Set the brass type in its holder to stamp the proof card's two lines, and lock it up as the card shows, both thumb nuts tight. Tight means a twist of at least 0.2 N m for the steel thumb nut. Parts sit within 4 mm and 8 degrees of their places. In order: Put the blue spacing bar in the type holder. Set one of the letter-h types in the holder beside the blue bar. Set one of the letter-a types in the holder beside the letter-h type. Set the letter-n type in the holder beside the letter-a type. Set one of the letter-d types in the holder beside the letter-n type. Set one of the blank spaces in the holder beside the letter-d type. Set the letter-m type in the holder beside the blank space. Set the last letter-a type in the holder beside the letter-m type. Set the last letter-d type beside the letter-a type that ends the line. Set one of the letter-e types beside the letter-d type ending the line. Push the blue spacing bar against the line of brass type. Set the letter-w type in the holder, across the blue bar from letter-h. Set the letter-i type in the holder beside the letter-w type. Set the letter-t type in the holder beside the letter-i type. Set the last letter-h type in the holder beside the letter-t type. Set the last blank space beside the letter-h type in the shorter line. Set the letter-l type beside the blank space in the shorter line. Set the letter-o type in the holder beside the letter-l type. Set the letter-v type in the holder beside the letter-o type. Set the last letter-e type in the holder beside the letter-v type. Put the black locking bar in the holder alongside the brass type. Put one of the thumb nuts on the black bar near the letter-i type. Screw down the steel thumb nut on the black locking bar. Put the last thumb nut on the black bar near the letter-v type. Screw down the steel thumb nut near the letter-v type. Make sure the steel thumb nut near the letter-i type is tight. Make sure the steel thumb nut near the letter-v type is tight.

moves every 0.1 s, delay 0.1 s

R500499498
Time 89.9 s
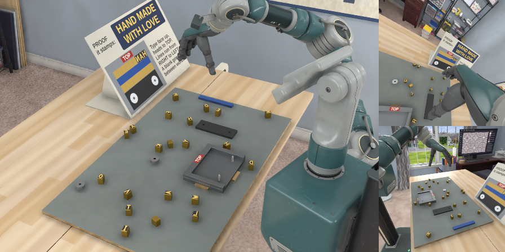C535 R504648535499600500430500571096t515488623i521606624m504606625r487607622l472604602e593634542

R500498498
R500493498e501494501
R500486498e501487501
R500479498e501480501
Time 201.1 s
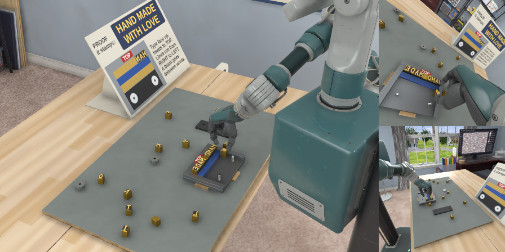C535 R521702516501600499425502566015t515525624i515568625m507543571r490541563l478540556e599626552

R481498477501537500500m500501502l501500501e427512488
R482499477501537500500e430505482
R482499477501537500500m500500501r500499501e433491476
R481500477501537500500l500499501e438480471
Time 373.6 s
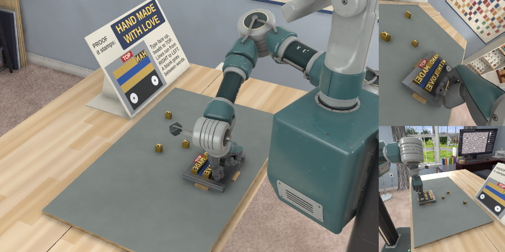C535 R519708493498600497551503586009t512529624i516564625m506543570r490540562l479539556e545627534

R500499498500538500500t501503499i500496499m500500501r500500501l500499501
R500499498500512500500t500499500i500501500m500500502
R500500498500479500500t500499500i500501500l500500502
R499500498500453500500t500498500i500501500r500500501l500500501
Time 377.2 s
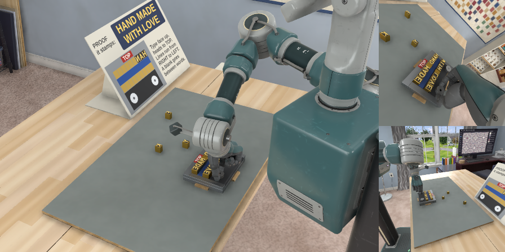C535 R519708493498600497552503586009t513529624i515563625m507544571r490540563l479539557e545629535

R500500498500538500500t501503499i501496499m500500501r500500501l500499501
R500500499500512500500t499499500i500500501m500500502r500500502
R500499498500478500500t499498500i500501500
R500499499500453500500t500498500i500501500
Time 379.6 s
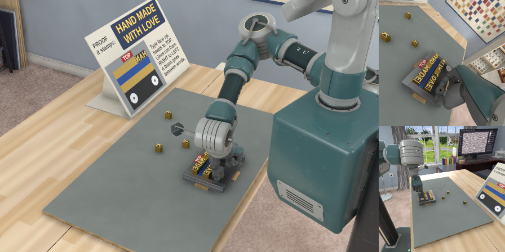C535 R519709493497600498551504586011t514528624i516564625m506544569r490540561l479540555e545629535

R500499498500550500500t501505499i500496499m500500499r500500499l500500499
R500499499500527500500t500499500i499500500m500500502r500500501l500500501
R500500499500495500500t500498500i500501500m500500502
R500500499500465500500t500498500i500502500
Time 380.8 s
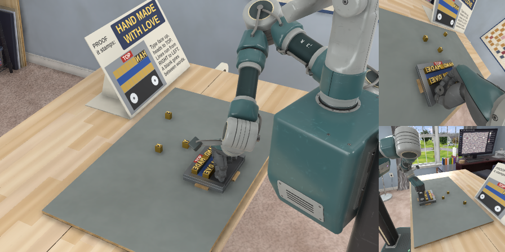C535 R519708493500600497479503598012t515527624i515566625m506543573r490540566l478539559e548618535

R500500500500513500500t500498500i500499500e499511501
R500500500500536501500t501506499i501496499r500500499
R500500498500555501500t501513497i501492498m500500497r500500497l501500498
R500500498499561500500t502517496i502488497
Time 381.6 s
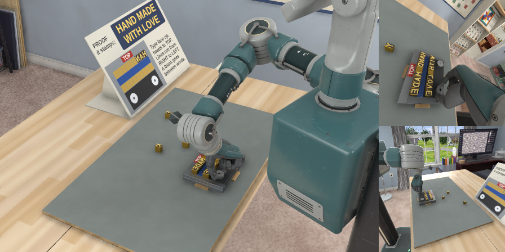C535 R519708493496600499582504557009t514529624i516563625m506544570r491540562l479540556e546632536

R500500499500495500500t500499500i500501500
R499500499500465500500t501499500i500502500
R499499499500446500500t501498500i500502500r500500501
R500499498501439500500i500502500
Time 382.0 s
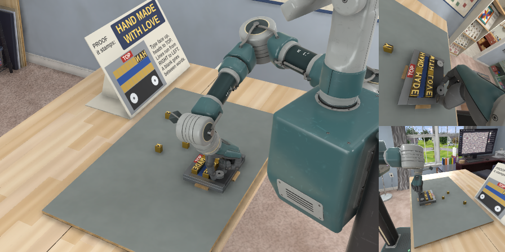C535 R519709493496600498571504571012t514527624i516565625m506544571r491540563l479540557e546632536

R500499498501438500500
R500500499501438499500e509474504
R500500499501452499500t501505500i499497500m500500503r499500502l500499502
R500499498501475500500
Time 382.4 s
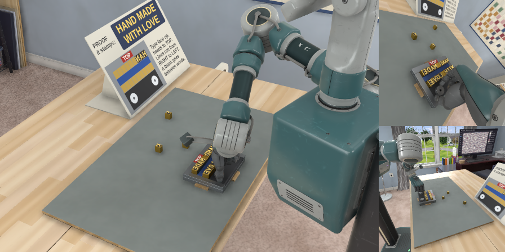C535 R519709493499600497492503600015t514526624i516567625m506544571r491540564l479540558e547624536

R500499498500492500500t501500500l500500502
Rt500503499i500499500
R500500499500513500500t500508498i501494498m500500499r500500499l500500499
R500500499500537501500t501514497i502489497m500500497r500500497l501500497
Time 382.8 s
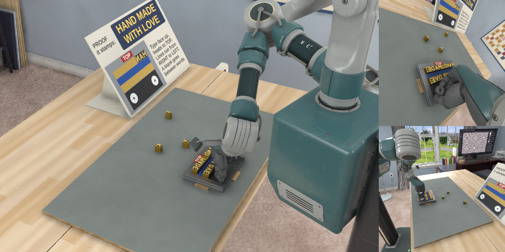C535 R519708493500600497478503598013t515526624i515565625m506543574r490540566l479539560e549621536

R500500499500555501500t501516496i502488496
R500500499500561500500m500500497r500500497l501501497e494522498
R500500499499562500500t504514496i502489497m500500497r500500497l501500497
R500499499499562500500i501489497m500500497
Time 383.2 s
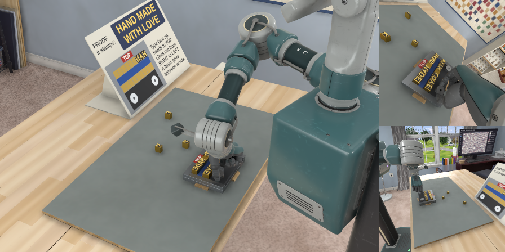C535 R519709493497600498551503586009t513529624i516563624m507544570r490540562l479540556e545629535

R501499499500550500500t502507499i500494499m500500499r500500499l500500499
R500500499500527500500t500499500i500499500m500500502r500500502l500500501
R500500499500496500500t500499500i500501500r500500502e498489499
R500499499500465500500t500498500i500501500l500500502e492481494
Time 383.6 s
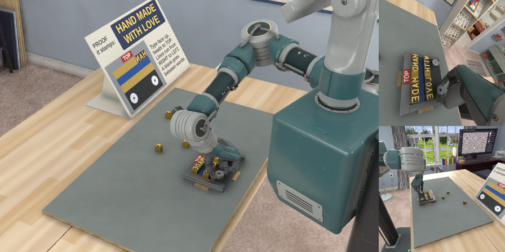C535 R519709493496600499589504546011t512528624i516564625m507543570r490540562l479539555e548634537

R499499498501445500500i500502500
R500500498501439500500t500499500
R500499499501438500500
R500499499501439499500t500498500m500500501r500500501
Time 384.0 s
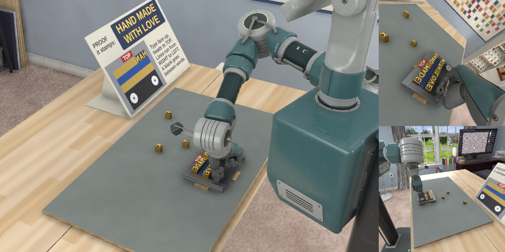C535 R519709493497600497534504594014t513526624i516566625m507544571r490540563l478539557e545627535

R500499498501452499500t502506500i499497500m500500504r500500503l500500503
R500500498501475500500t502501500
R500500499500492500500
R499500499t501503499
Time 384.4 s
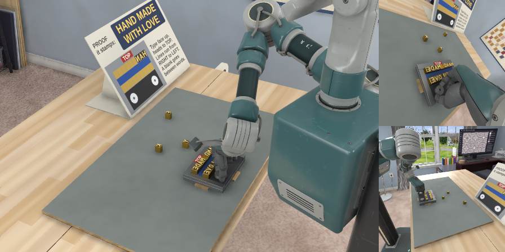C535 R519708493500600497480502598012t514528625i515565625m507543574r490540565l478539559e548620536

R500500499500513500500t501510498i501494498m500500498r500501499l501500499e497503499
R500500498500537501500t502515497i502489497m500500497r500500497l501500497
R500500498500555501500t502516496i502488496
R500500499499562500500t503515496i502488496m500500497r500500497e495521499
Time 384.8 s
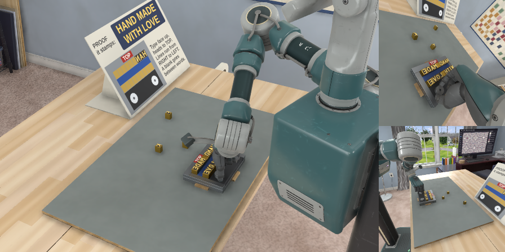C535 R519709493498600497500503600010t514528624i515564625m507544573r490540565l479539559e546622535

R500500499499562500500i502487496m500500497r500500497l501500498
R500500499500562500500m500500497l501500498
R500500499500550500500t502507498i501493498m500500499r500500499l500500499
R500500499500527500500t499500500i499500500m500500502r500500502l500500501
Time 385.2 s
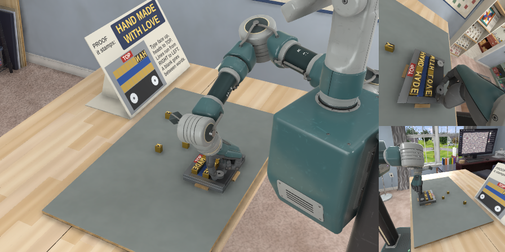C535 R519709492496600499582504557009t513529624i516564625m507544569r490540561l479539555e546631535

R500499499500496500500t500499500i500501500r500500502
R500499499500465500500t501498500i500502500
R499499499500446500500t501498500i500502500
R500499499501439500500i500502500
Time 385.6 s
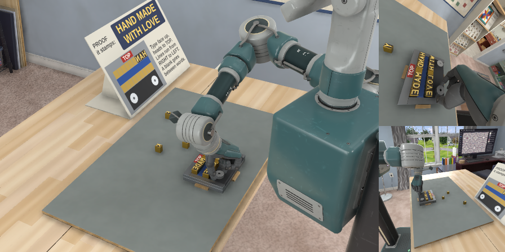C535 R519709493496600498570504571013t513527624i516566625m507544571r490540563l479539557e546631536

R500499499501451500500
R500500498501474499500i500499500
Rt500499500i499500500m500500501r500500501l500500501
Rt501499500i500501500m500500502r500500502l500500502
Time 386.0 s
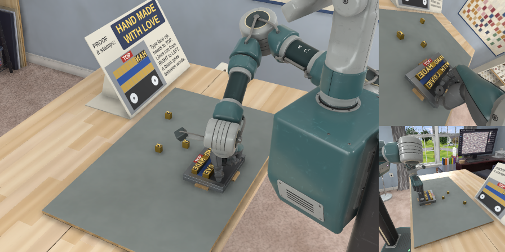C535 R519708493498600497522503597014t513526624i515567625m507544571r490540563l479539557e546626535

hold
Ri500502500m499500502r500500502l500500502
R501499499500496501500
R500499499500476500500t501500500e505487502
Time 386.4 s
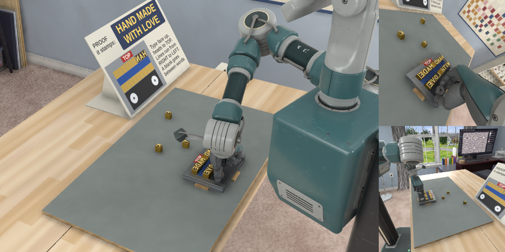C535 R519709493498600497522503597016t514525624i515569625m506544574r490540565l479539559e545626535

R500499499500458500500t501503500i500499500
R501499498500465500500t501505500i500493500
Ri500491500
R500500499500497500500t500499500i500496500
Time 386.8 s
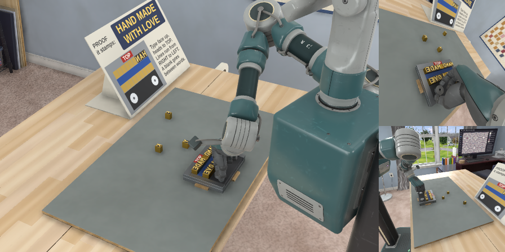C535 R519708493499600497481503598014t515527624i515568625m506544574r490540565l479539559e548620536

R499500499500503500500t499502499
R500500499500524500500t500509498i501495498m500500499r500501499l500500499
R500500498499547500500t501515497i502490497m500500497r500500497l500500497
R500500498499560500500t502516496i502488496l501500497e491523496
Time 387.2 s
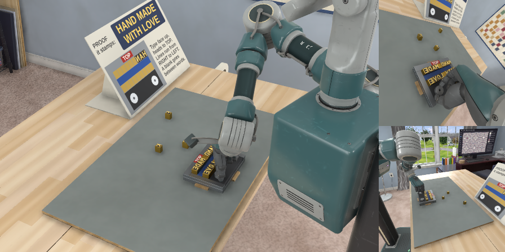C535 R519708493499600496500504600011t514528624i516563625m506544574r490540565l478539559e548622536

R500500499500562500500i501488496m500500497r500500497
R500500499500562500500t504514496i501487496m500500497r500500497l501501498
R501500499500558500500t503511497i501490497r500500498l500500498
R501500499500539500500t501503499i501497499m500500501r500500501l500499500
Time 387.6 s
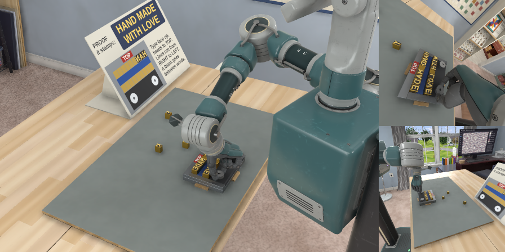C535 R519708492496600498576505565009t513530624i515563625m506544570r491540561l479540556e546631536

R500499499500513500500t500499500i501501500l500499501e501492501
R500499499500479500500t500499500i500502500
R499499499500453500500t500499500i500502500
R500500499500441499500t500498500i500502500
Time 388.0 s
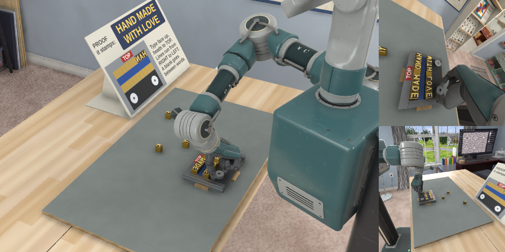C535 R519708493495600498583505556012t513527624i516565625m506544571r491540562l479539556e546630536

R500499499501439500500i500502500
R500500499501439500500i500501500
R500500498501442500500t502504500i499499500m500500503r499500504l500500503
R500499498501462500500t502505500i499497500
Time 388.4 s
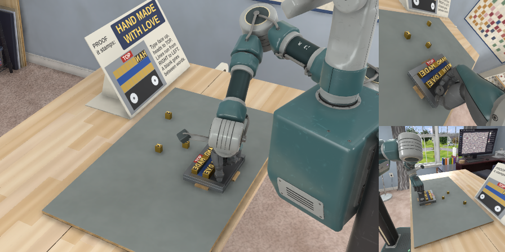C535 R519708493499600496502504600015t513526624i516567625m506544571r491540563l479539556e546623535

Rt502503500l500500503
R499500499500498500500t501499500i500496500
R499500499500504500500t500504499i500498499
R500500499500524500500t501510498i501494499m500500498r500501498l500500498e494507496
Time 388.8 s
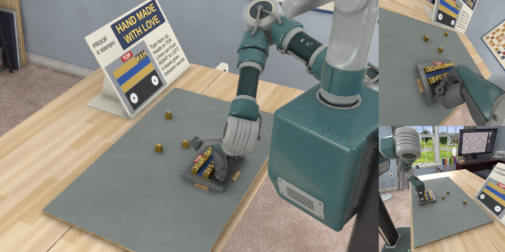C535 R519708493500600496479504598013t514527625i515565625m506544574r490540566l478539560e548619536

R500500499500547500500i501495498m500500497r500500497l501500497
R500499499500560500500t502511498i501494499
R500499499500562500500t504511497i501493498m500500497r500500497l501501497
R500500499500562500500t505512497i501491498m500500497r500500497
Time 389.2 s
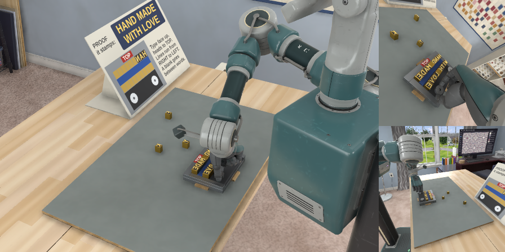C535 R519708492497600497541504591011t512529624i516564625m506544571r490540564l479539557e545625535

R500500499500559500500t504510498i501493498m500500498r500500498l500500498
R500499500500539500500t501503499i500498499m500500501r500500501l500499501
R500499500500513500500t500499500i500501500m500500502r500500502
R500499500500480500500t500498500i500502500e497491498
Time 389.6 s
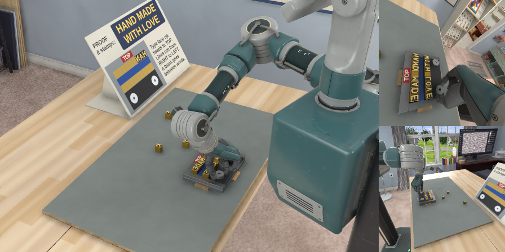C535 R519708492496600498588505547011t512528624i516565625m506544570r490540562l479539556e547632537

R500499499500454500500t500498500i500502500
R500499498501441500500t500498500i500502500
R500500498501438500500i500501500
R500500499501438500500t502498500i500501500m500500502r500500501l500500502
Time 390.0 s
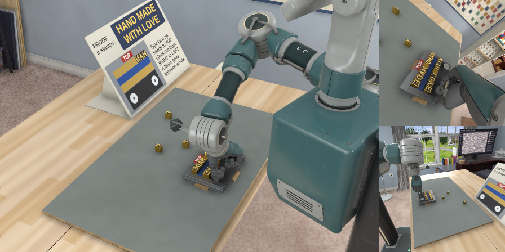C535 R519708493497600497544504590015t512526624i516567625m506544571r490540563l479539557e545628535

R500500499501443500500t503504500i499499500m500500503r500500503l500500503e511476504
R500499498501463500500t503506500i499497500
R500499498500485500500m500500502
R499500498500497500500t501500500i500496500
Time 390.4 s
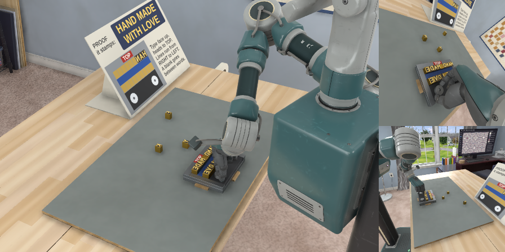C535 R519708493499600497481503598013t514527624i515567625m506544573r490540566l478539559e548619536

R499500499500504500500t500501500i500501500
R500500500500524500500t501506498i501496499m500500499r500500499l501500499
R500500499500547500500t501512497i501491497m500500497r500500497l501501498
R500500499500560500500t502516495i502487496l501501497
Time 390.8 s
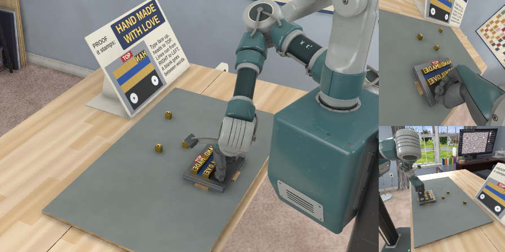C535 R519708493499600496499504600011t514528624i515565625m507544574r490540566l479539559e548621536

R500500499500563500500m500500497r500500497e496521499
R500500499500563500500t504515496m500500497r500500497l501500498
R500499499500559500500t503511498i501491498r500500498l500500498
R500499499499539500500t501503499i500497499m500500501r500500501l500500501
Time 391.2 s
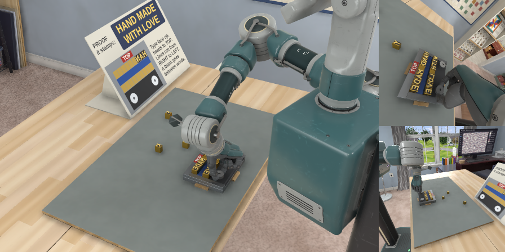C535 R519708492496600498576504565009t513529624i516564625m507544570r490540562l479540556e546630535

R500499499500513500500t500499500i500501500
R500499499500479500500t500498500i500501500
R500499499501454500500t501498500i500502500
R500499499501441500500
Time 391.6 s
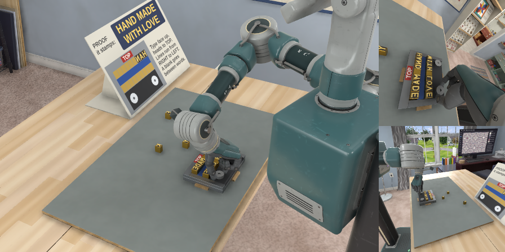C535 R519708493496600497577505564012t513527624i515565625m507544571r490540563l479540557e547632536

R500500499501438500500i500501500e499478497
R500500499501438500500
R500500498501443500500t502503500i500500501m499500503r500500503l500499502
R500499498500463500500t502505500i500498500
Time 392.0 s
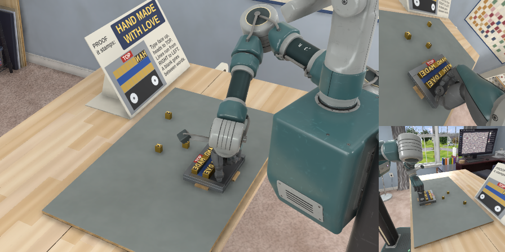C535 R519708493499600496501504600014t513526624i515567625m507544571r490540564l479540557e546623535

R500499498500485500500i500497500
Rt500499500i500495500m500500501
R499500499500504500500t500499500
R500500499500524500500t500506499i500497499r500500499
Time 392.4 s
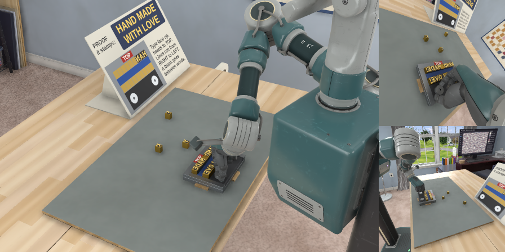C535 R519708493499600496479503598012t515527625i515565626m506544574r490540566l478539559e549620536

R501500499500547500500t501512497i501494497m500500497r500500497l501501498
R500500498500559500500i501495498
R500500499500562500500t503511497i501493498m500500497r500500497l501501497e497522500
R500500499499562500500t503511497i501491498m500500497r500500497
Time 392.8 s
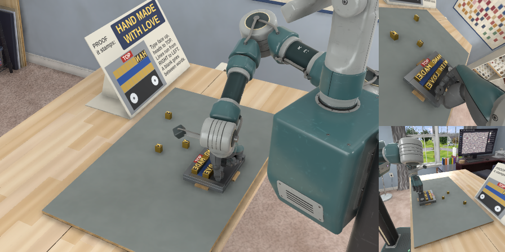C535 R519708492497600497541504591010t513529624i516564625m506544572r490540564l479540557e546627535

R501500499499559500500t503509498i501492498r500500498
R501500500500539500500t501503499i500497499m500499500r500500501l500500501
R500499500500513500500t500499500i500501500m500500502e500493499
R500499499500479500500t500499500i500502500
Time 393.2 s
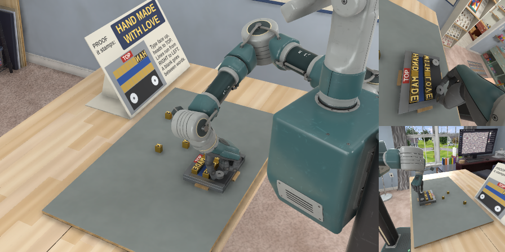C535 R519708493496600498589505546010t513528624i516564625m506543570r490540563l479540556e548634537

R499499499501453500500t501499500i500503500
R500499499501440500500t500499500
R500499499501442500500e498481496
R501499499501462499500
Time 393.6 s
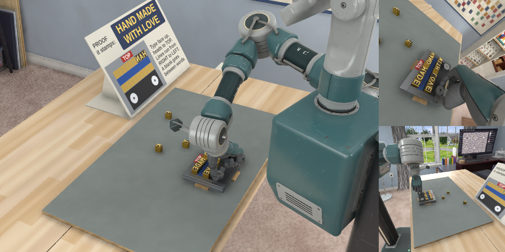C535 R519708493497600497544504590014t514526624i516567625m506544572r490540564l479540557e545627535

hold
R499501499500498500500
hold
hold
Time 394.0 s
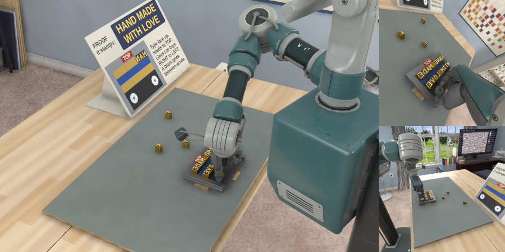C535 R519708493498600496522504598014t513526624i516567625m506544572r490540564l479540557e545624534

R500500498500477500500
R500500498500456500500t502503500i499500500m500500503r500500502l500499502
R501499498501463500500t502505500i499498500
R500499498501484500500t501500500
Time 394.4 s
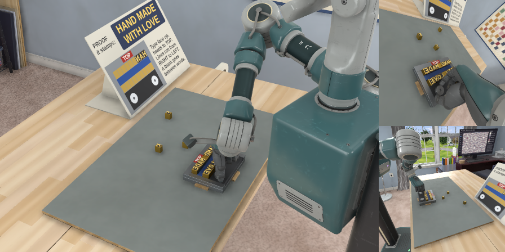C535 R519708493500600496485504599014t514527624i515567625m506544573r490540565l479539558e547621535

R499500499i500497501l500500501
R499500499500504500500t500503499i500499500
R500500499500524500500t501509499i501496499m500500498r500501499l500500499
R500500499500547500500t501513497i501491497m500500497r500500497l501500497e489517496
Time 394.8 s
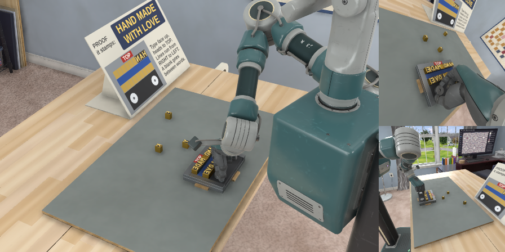C535 R519708493500600496483503599013t514527624i515566625m506544574r490540566l478539559e548619536

R500500499500560500500t502515497i502489497
R500500499500562500500t503515496i501489497m500500497r500500497l501501497
R501500499500562500500t505515496i502489497m500500497r500500497l501501497
R501500499500559500500t504511497i501491497m500500498r500500498l500500498
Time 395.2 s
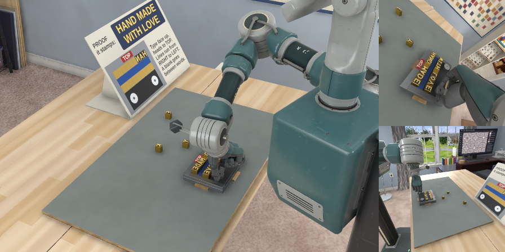C535 R519708492497600497560504580009t512530624i516564625m506544571r490540562l479539556e545627535

R500500499500539500500t501504499i500497499m500500501r500500501l500499501
R500500499500513500500t500499500i500501500m500500502
R500500499500480500500t500499500i500501500r500500502e496492497
R500499499500454500500t500498500i500502500
